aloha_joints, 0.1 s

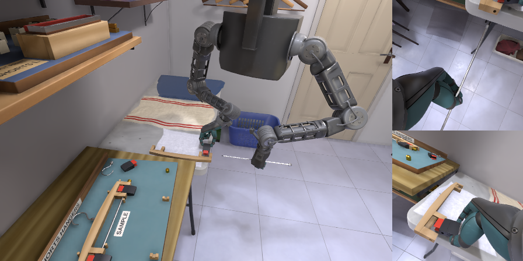R joints -12 18 -58 117 -37 -109 124, 250 -99 786, 16 7 -98, 35 -94 0, 19, tips 15 24 125, 15 71 125, 7 44 66, -10 42 59. L joints 3 47 -54 118 39 -86 46, 188 180 757, -75 10 -66, -64 14 75, 0, tips 15 -43 124, 21 -54 125, 5 -52 125, -12 -49 122. Torso joints 416. Base. Camera 1095 288 1500, -73 -39 -56, -50 87 4
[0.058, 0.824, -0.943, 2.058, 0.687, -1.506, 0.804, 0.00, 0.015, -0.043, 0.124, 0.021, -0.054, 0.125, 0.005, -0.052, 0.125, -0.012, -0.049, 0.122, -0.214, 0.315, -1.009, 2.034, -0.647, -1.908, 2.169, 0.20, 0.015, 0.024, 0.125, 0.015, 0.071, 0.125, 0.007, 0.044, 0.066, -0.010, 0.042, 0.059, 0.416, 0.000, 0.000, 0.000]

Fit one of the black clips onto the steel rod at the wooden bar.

[0.058, 0.825, -0.942, 2.060, 0.688, -1.507, 0.805, 0.00, 0.016, -0.047, 0.122, 0.020, -0.051, 0.124, 0.005, -0.051, 0.125, -0.013, -0.049, 0.121, -0.225, 0.311, -1.009, 2.027, -0.668, -1.891, 2.179, 0.04, 0.016, 0.030, 0.123, 0.015, 0.065, 0.124, 0.007, 0.044, 0.065, -0.010, 0.042, 0.058, 0.416, 0.000, 0.000, 0.000]
